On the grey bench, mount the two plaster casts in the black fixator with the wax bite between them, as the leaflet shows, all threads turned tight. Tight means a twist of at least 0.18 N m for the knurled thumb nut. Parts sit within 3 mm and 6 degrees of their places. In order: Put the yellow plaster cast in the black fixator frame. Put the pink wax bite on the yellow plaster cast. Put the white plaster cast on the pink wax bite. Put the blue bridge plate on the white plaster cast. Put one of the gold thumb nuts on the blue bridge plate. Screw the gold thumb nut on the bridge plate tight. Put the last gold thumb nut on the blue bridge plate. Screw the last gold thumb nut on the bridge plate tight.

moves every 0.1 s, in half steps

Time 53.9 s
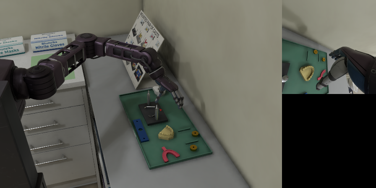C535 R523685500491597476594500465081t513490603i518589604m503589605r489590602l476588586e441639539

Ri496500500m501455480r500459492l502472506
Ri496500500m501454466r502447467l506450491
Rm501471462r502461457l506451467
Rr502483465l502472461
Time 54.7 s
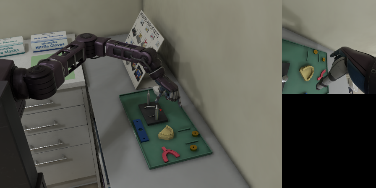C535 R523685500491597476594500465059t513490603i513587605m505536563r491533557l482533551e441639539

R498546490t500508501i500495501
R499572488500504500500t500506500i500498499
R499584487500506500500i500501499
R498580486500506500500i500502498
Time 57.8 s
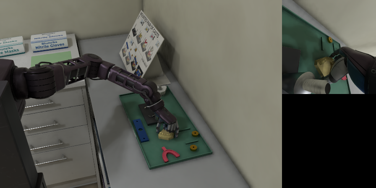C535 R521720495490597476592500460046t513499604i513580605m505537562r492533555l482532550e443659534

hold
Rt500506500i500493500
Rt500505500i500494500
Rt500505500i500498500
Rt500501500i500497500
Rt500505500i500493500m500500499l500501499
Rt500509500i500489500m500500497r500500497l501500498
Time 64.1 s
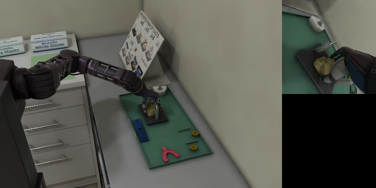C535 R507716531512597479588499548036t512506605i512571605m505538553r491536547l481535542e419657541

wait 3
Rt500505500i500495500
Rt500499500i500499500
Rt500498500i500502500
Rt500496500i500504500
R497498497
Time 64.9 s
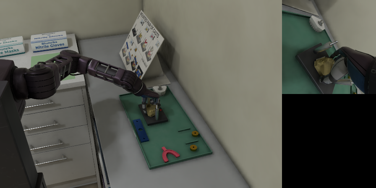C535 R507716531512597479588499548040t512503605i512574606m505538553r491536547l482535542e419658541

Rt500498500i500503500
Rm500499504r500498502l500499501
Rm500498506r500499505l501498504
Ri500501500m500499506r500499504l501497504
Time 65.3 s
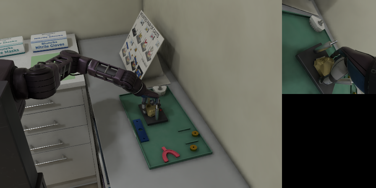C535 R507716531512597479588499548042t512501605i512576606m505536557r491534550l482534545e419658541

Rm500500505l501499505
R498498499m500501504r500500502
R498492499t500499500i500501500
R498464499r500500502
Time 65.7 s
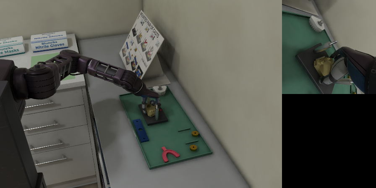C535 R507716531512597479588499548043t512501605i512577606m505537562r491534553l482533548e419658541

R500436491502500501500t500497500i500503500m500500501l500500501e509452510
R508428458508500506500r500500502l500500501e532450508
R518440420516500509500e567464497
R525466391523500512500e597484484
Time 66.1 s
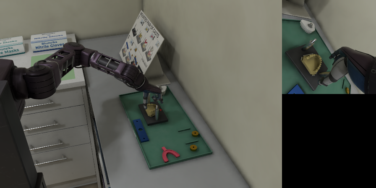C535 R509703522508599486588500548047t512498604i512580606m505537562r491534555l482533549e425650542

R529488381525498513500t501500500r500500501e623480469
R528502377527498514500e646458451
R527508376527498514500e658436430
R526508378526500516500e659430402
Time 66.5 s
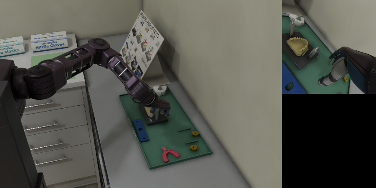C535 R515704499499600504587499549047t513499605i512580606m505537562r491534555l482533550e452642533

R526508378526500516500
R528508379526500516500
R528508379525500513500e618440333
R523510385523500512500e594448327
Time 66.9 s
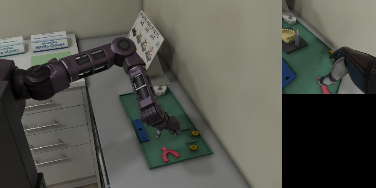C535 R521706476489597521587500549047t513499605i512580606m505537562r491534555l482533550e479630507

R517514398519500511500e562478350
R509520430514500508500e536498389
R505522463508500506500e519510432
R501516487
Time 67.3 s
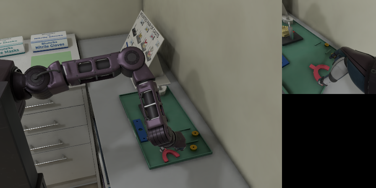C535 R523710463483594530587500549047t513499605i512580606m505537562r491534555l482533550e488628484

hold
hold
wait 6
R498498504
hold
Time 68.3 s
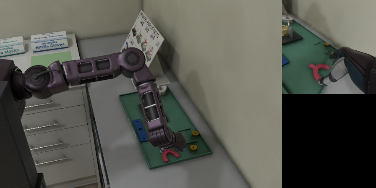C535 R523710463483594530587500549047t513499605i512580606m505537562r491534555l482533550e488629483

hold
hold
R492522512e502502490
R487544520e504504482
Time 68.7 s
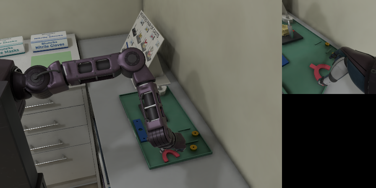C535 R522713465483594530587500549047t513499605i512580606m505537562r491534555l482533550e488629483

R487550518
R494540508
R498528504
R497520501
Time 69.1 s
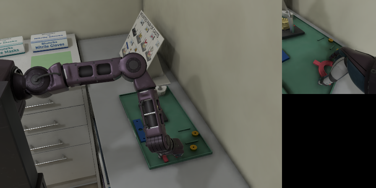C535 R522720466483594530587500549047t513499605i512580606m505537562r491534555l482533550e489631479

R497508501
hold
hold
Rt500505500i501496500
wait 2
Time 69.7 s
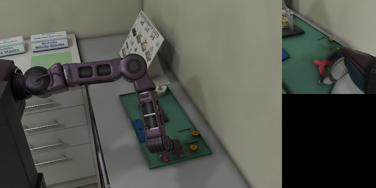C535 R521721466483594530587500549042t513502605i513577606m505537562r491534555l482533550e489632479

Rt500504500i500496500
Rt500504500i500496500
Rt500504500i500496500
Rt500504500i500496500
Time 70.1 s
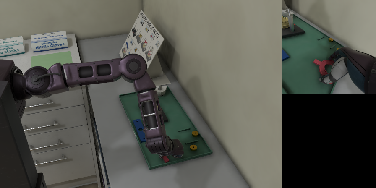C535 R521721466483594530587500549037t513505605i513573606m505537562r491534555l482533550e489632479

Ri500496500
Rt500503500
Rt500507500i500493500m500500497r500500498l500500498
Rt500507500
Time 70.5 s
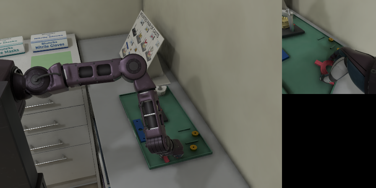C535 R521721466483594530587500549033t513508605i513570606m505537562r491534555l482533549e489632479

Rt500509499i500492499r500500498l501500498
Rt500509499i500492499m500500497r500500498l501501498
Rt500509499i501492499r500500498
Ri501492499m500500497r500500498l500500498
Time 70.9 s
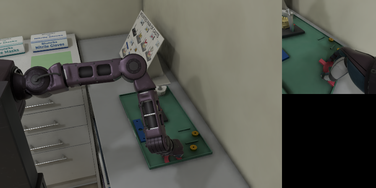C535 R521721467483594530587500549023t514514604i513564605m505537558r491534552l482534546e489632479

Rm500500497r500500498l500500498
Rt498507499i500492499r500500498
Rt499503500i500496500m500500499r500500499
Rt500499500i500501500m500500502r500500501l500500501
Rt500498500i500503500
Rt500496500i500504500
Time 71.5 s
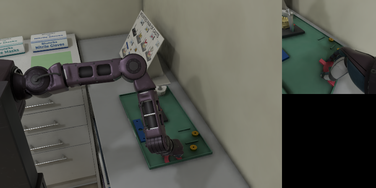C535 R521721466483594530587500549025t515513604i514566605m505537557r492534551l482534546e489632479

Rt499489500i500511500m500500502r500500502l500500501
Rt499483500i500516500m500500503l500500501
Rt499488500i500512500m500500504l500500501
Rt499494500i499505500r500500502l500500501
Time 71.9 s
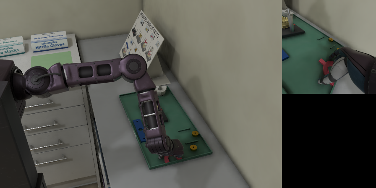C535 R521721466483594530587500549047t513499605i513580606m505537560r492534553l482534547e489632479

Rm500500502l500500501
Rr500500502l500500501
Rm500500501l500500501
Rr500500501
Rl501500501
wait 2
R499472497l500499501
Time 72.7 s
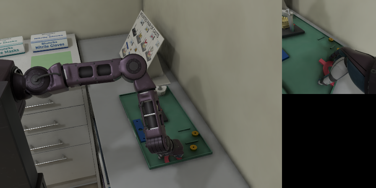C535 R521721466483594530587500549047t513499605i512580606m505537562r492534555l482534549e489632479

R502446496
R502438495
R501450494e496476509
R501472494e498484499
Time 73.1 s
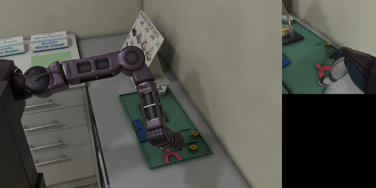C535 R522710465483594529587500549047t513499605i512580606m505537562r492534555l482533550e488627482

hold
hold
hold
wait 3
R501492494500508500500t500499500i500501500
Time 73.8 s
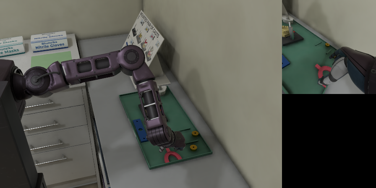C535 R522710465483594530587500549047t513499605i512580606m505537562r492534555l482533550e488626482

R505486485500518500500e499490497
R506490476500524500500t500499500e500490489
R507502475500526500500t500498500i500502500e502502490
R506508476500522500500t500498500e503508488
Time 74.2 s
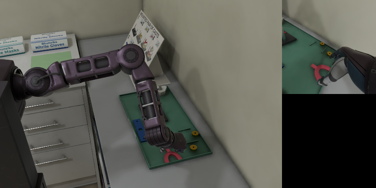C535 R524709461487594532593500536049t513497605i512582606m505537562r492534555l482533550e488625481

R505508485500516500500e502508496
R501504494e501504498
R499500497498504499500
hold
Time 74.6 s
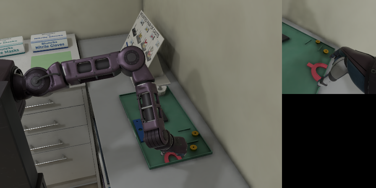C535 R525710458490594533596500529052t513496605i512583606m505537562r492534555l482533550e488626480

hold
hold
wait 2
R496524509
R494546513
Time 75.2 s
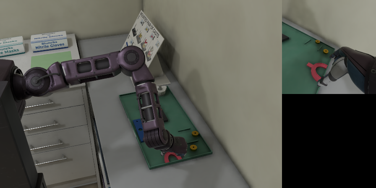C535 R525711459490594532596500529052t513496605i512583606m505537562r492534555l482533550e488626480

R493552510
R496540505
R497526501
R497516501
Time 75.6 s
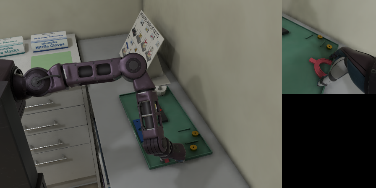C535 R524720460490594532596500529052t513496605i512583606m505537562r492534555l482533550e489630477

R497508501
hold
hold
Rt500504500i500497500
hold
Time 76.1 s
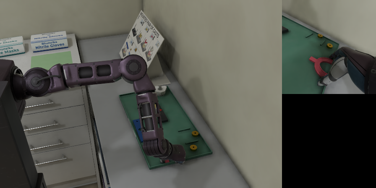C535 R524721460490594532596500529049t513497605i512581606m505537562r492534555l482533550e489631477

Rt500504500i500497500
Rt500504500i500497500
Rt500504500
Ri500497500
Rt500499500i500500499
Rt500503500i500497500
Rt500508501i500493501m500500497r500500498l501500498
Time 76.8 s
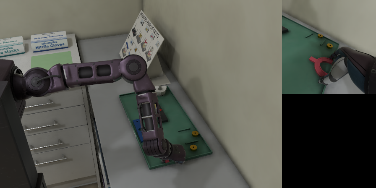C535 R524721460490594532596500529044t513501605i513578605m505537562r492534555l482533550e489631477

hold
Rt500509500i500492501r500500497
Rt500508500m500500497l500500498
Rr500500498
Ri501492500m500500497r500500498l500500498
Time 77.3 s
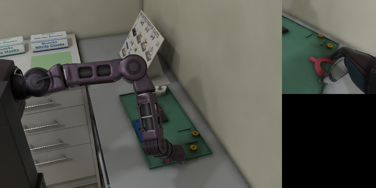C535 R524721460490594532596500529041t513503605i512577606m505537558r492534552l482533547e489631477

hold
Rm500500498r500500498l501501498
R497492501
R497478501m500500498r500501498
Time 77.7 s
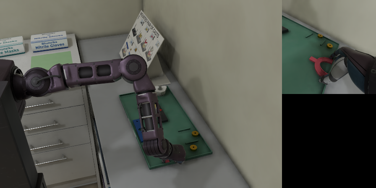C535 R524721460490594532596500529041t513503605i513577605m505537555r492534550l482534545e489631477

R496460509500504500500
R492446523500512500500m500501498l500501499
R487444538500522500500
R484452552500532500500
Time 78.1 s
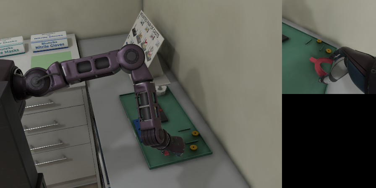C535 R524712464492594533598500522042t513503605i513577605m505538553r492534549l482535544e487622483

R481464562500538500500r500501499
R480470565500540500500
R478474565500540500500
R478476565500540500500e463448543
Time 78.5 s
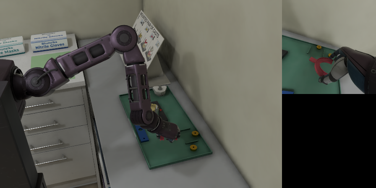C535 R520705476502594534600500495042t513503605i513577605m505538553r492535548l482535543e481610492

R478478565500540500500e461452544
R480478565500540500500
R480476565500540500500
R480476565500540500500
